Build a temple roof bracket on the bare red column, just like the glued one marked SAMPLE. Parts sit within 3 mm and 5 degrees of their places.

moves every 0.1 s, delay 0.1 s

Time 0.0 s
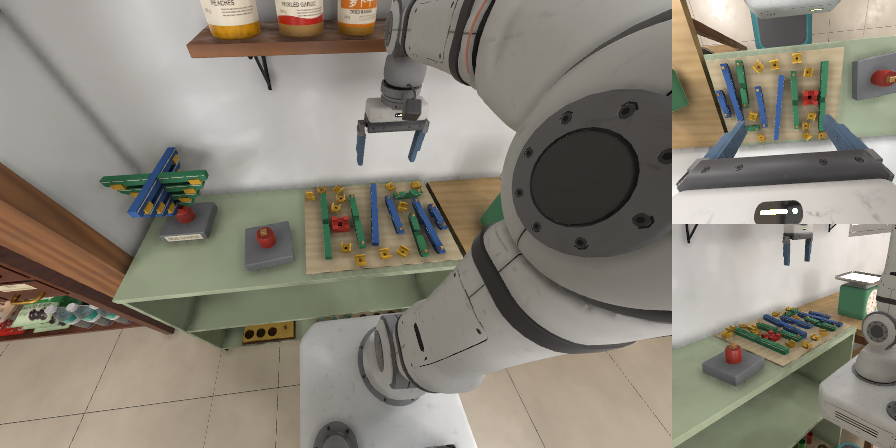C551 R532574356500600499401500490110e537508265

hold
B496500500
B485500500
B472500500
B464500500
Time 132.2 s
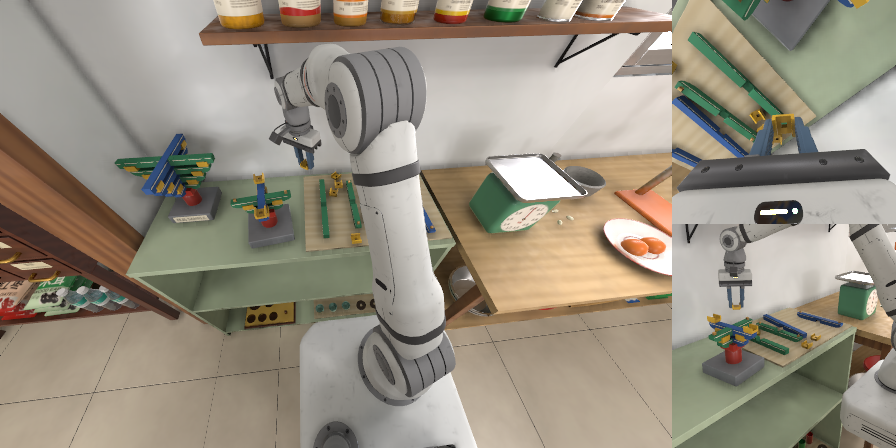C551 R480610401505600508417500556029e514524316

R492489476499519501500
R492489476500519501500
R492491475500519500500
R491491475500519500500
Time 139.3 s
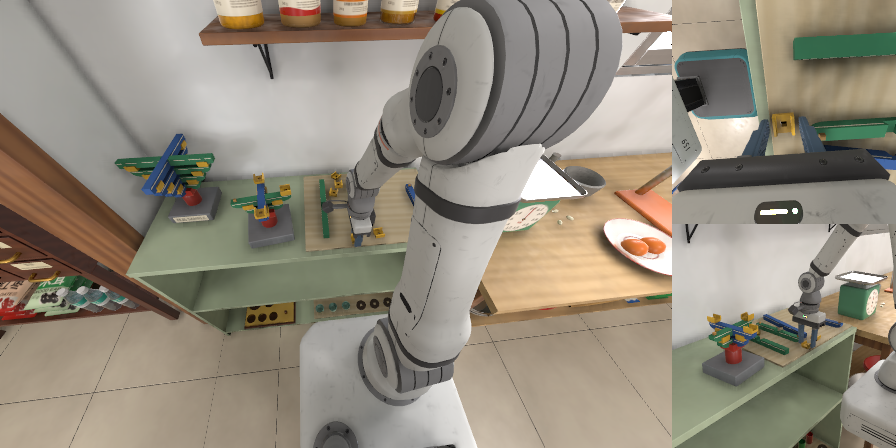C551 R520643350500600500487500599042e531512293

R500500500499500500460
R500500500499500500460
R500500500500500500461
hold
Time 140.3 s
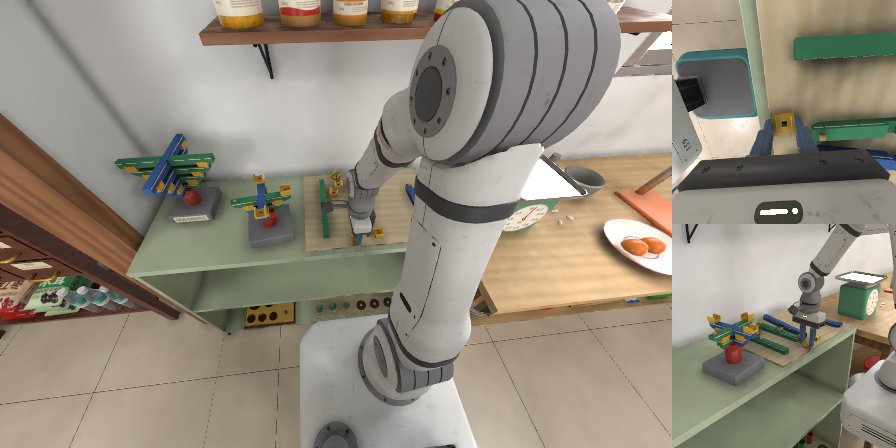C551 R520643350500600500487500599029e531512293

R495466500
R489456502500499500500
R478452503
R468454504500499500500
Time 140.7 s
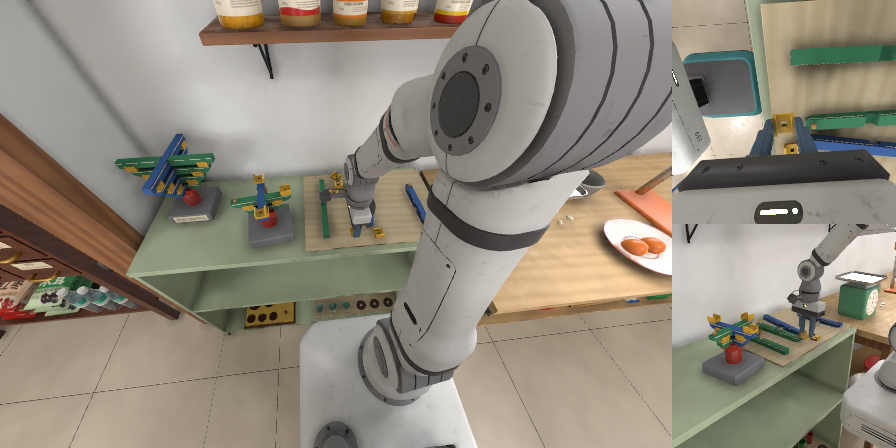C551 R518630351500600500486500599029e533510283

R460460505499498500500
R455464505499498501500
R451469506500498501500
R448473506500498501500
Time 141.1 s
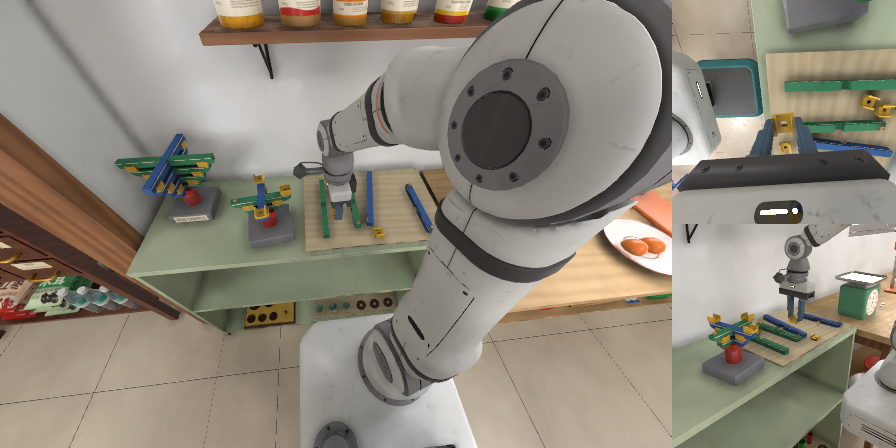C551 R503613353501600500484500599029e532509277

R446477506500498501500
R446480507499498501500
R445483507500498501500
R444485507500498500500
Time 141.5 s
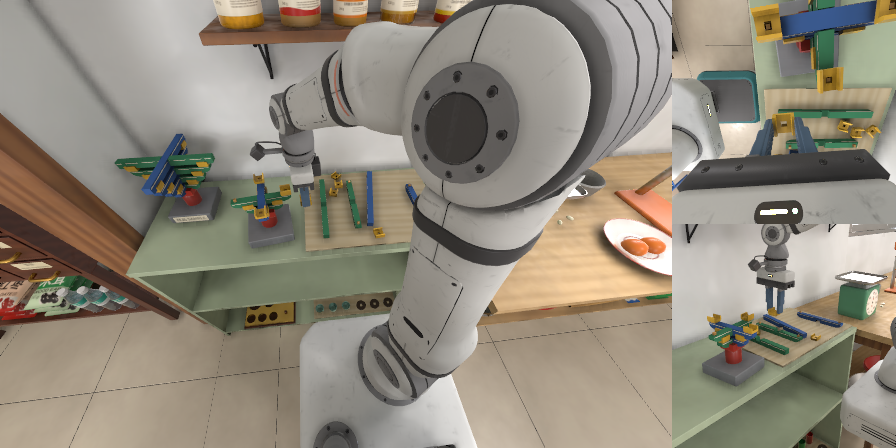C551 R481602355500600500481500598029e527510282

R443488506500498500500
R443491507500497501500
R444495507
R446498506500498501500
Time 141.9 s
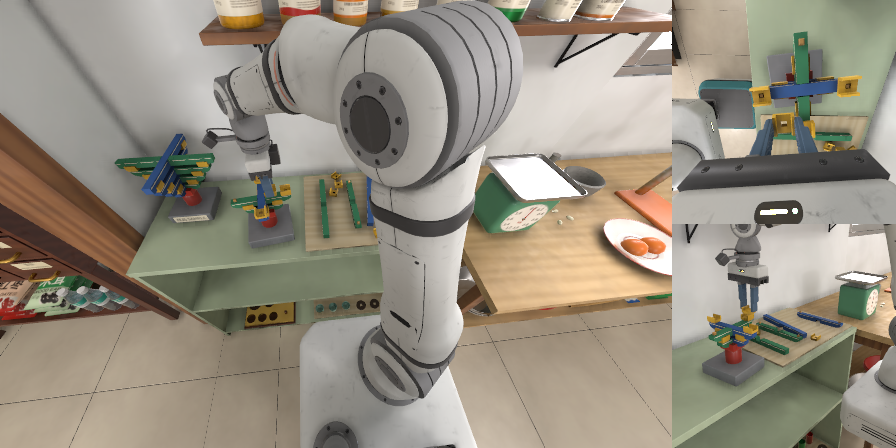C551 R458597358501600500478500598029e516513291

R453503505
R462507504
R476510503
R488510502
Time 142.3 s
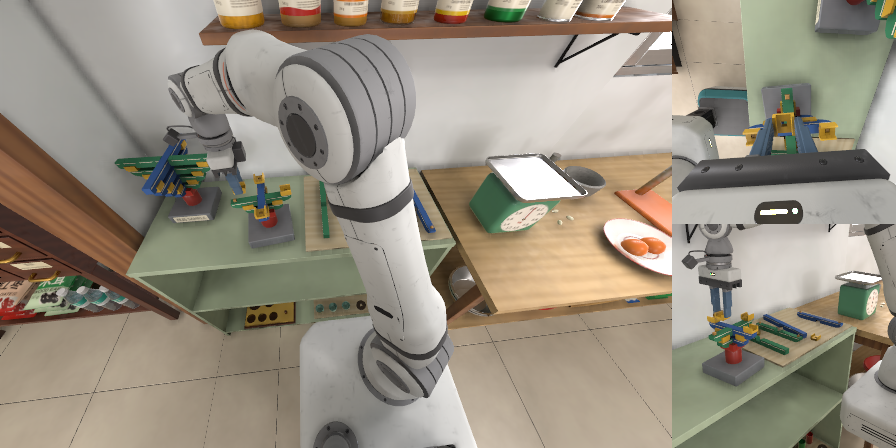C551 R438598361500600500476500597029e503519298

R496506501
R499502500
hold
hold
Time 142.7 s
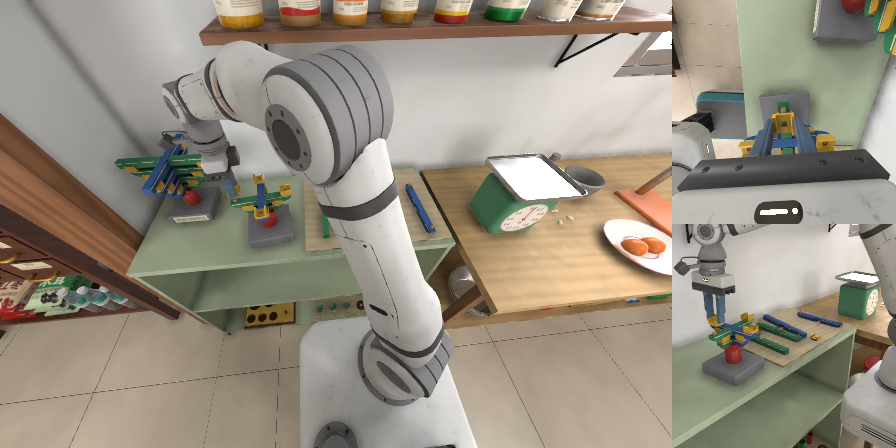C551 R435600361500600500476500597029e501521300

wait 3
R495503499
R491507499
R493509499
R498508500
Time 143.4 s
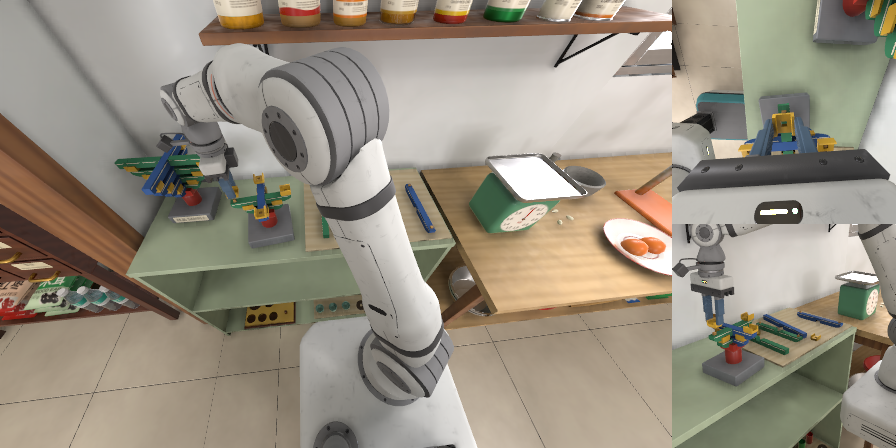C551 R433602361500600500477500597029e500521300

R500507500
R500506500
R500505500
R501504499
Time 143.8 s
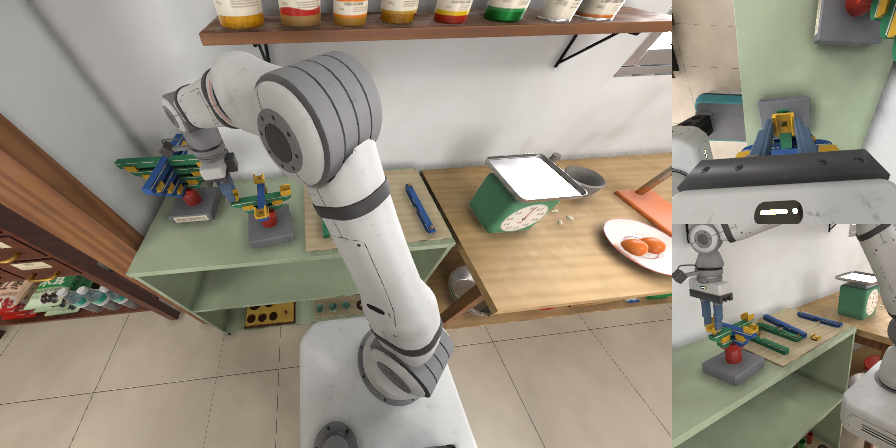C551 R432605361500600500476500597029e499522301

R501505500
R501505500
hold
R500501500
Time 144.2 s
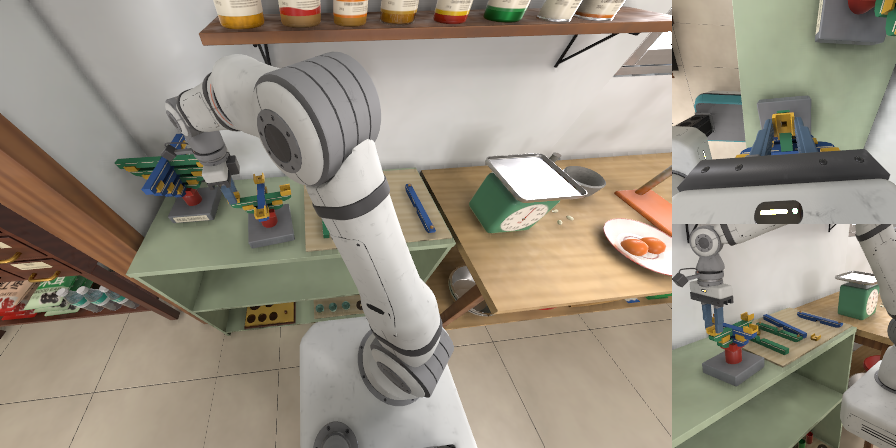C551 R433607361500600500476500597029e498522301

hold
hold
R500500500500500500510
hold
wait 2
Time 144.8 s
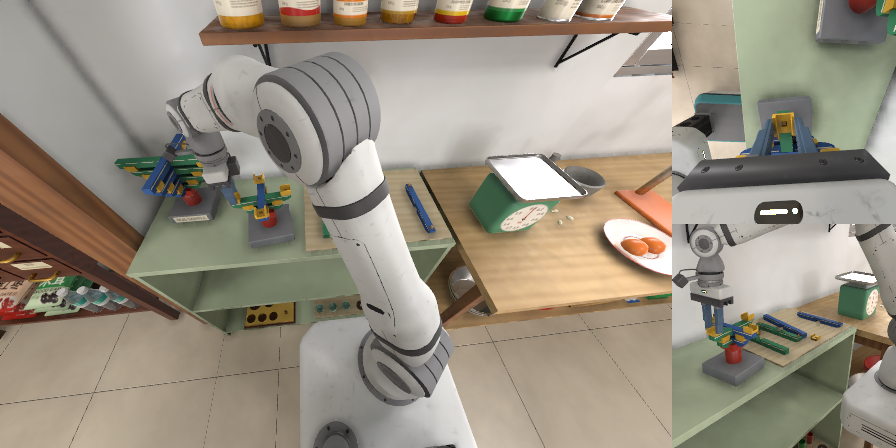C551 R433607361500600500476500597029e498522301

hold
hold
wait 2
R500492500
R501484500500499500500
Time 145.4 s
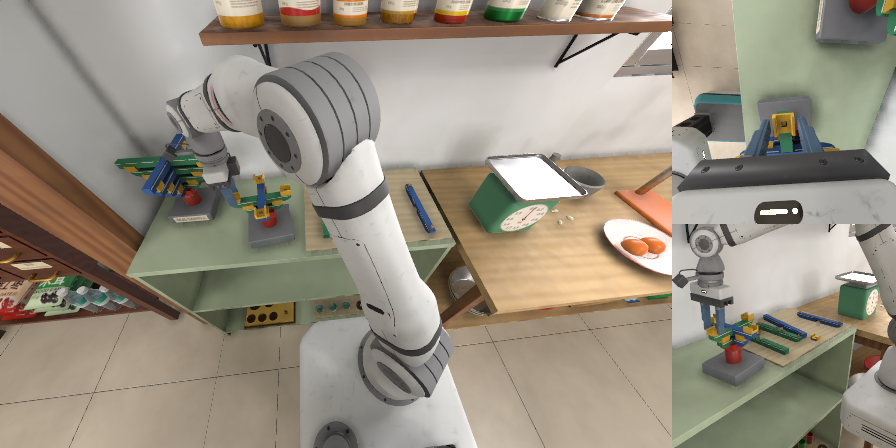C551 R433607361500600500476500597039e498522301

R507481503500496500500
R514484506500492500493
R523488510500487500500
R530491511500483500500
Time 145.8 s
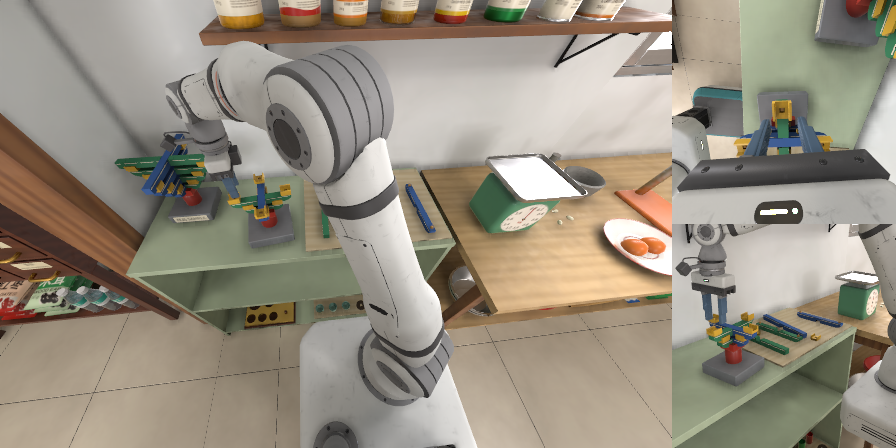C551 R436600363500600500469500595037e501521300

R535495513500481500500
R536498515500481499500
R537501515500480499500
R537502515501480499500
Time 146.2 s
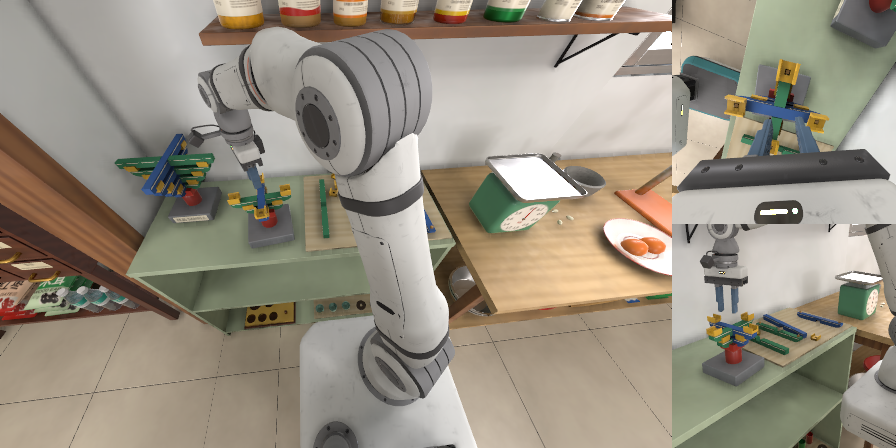C551 R451598368500600500444500583032e508518299

R538503515501480500500
R537504515500480500500
R538506515500480499500
R538507515500480499500
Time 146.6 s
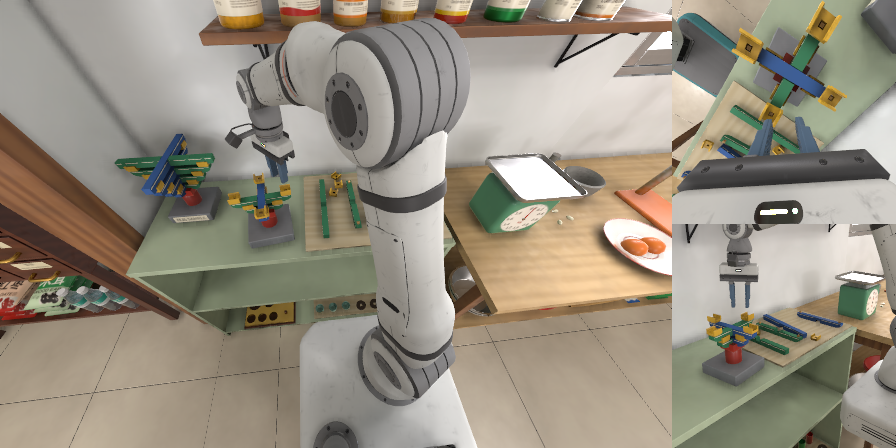C551 R466600374499600500423499564032e514516299

R539508516500480499500
R539510516500480499500
R540512516501480499500
R540513516501480500500
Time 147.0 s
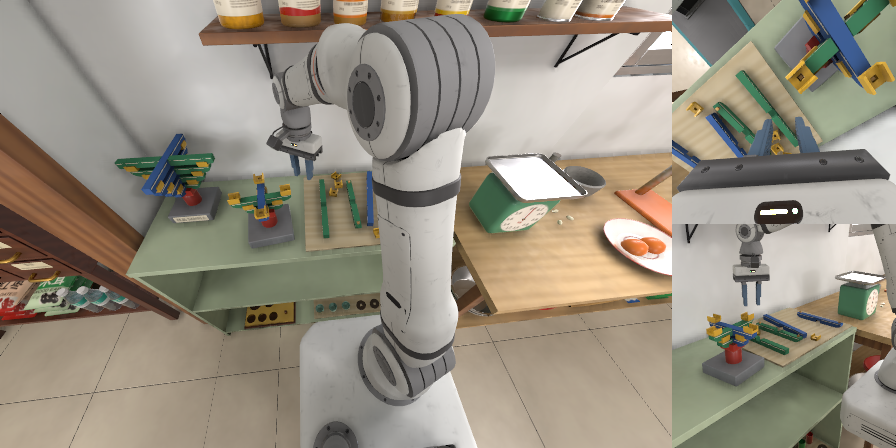C551 R482604381500600500408500539032e519516301

R541515516500480500500
R542518517500480499500
R544523517500480499500
R544527518501481499500
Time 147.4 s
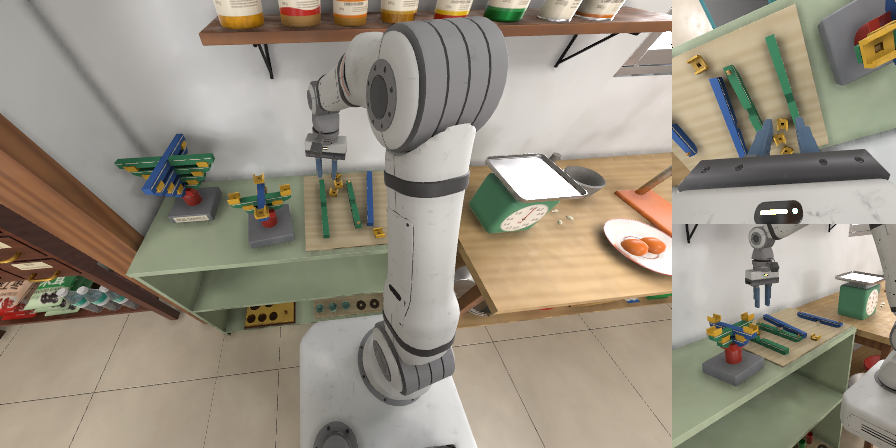C551 R500611387500600500401500511032e524517305

R541533516501484499500
R535537514500488499500
R526537510500493499500
R516533507
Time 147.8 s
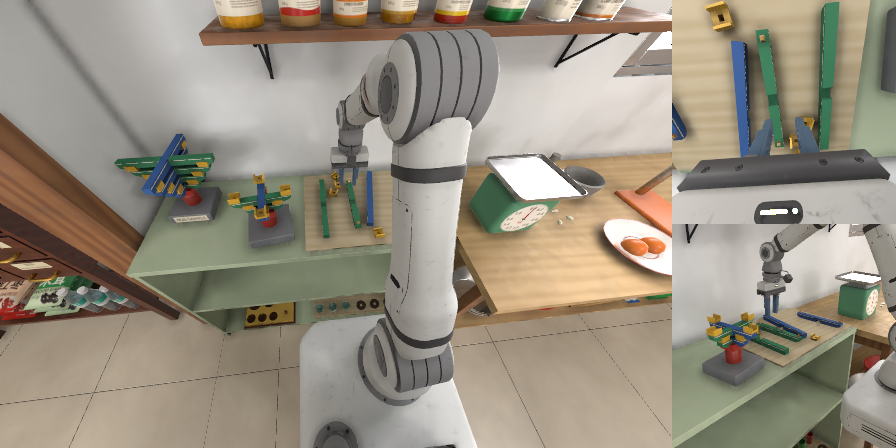C551 R516625394500600500401500490032e528520313

R508525502
R503517501
R501508500
hold
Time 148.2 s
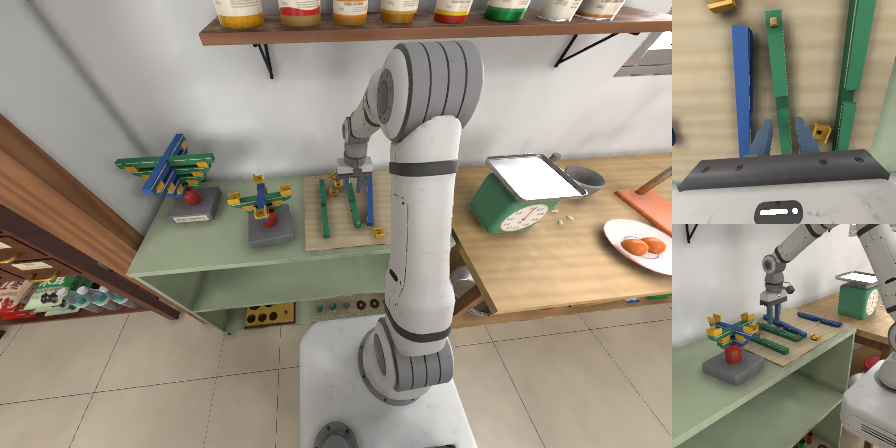C551 R519635395500600500401500489032e529523319

hold
hold
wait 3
R501507500
R501514500
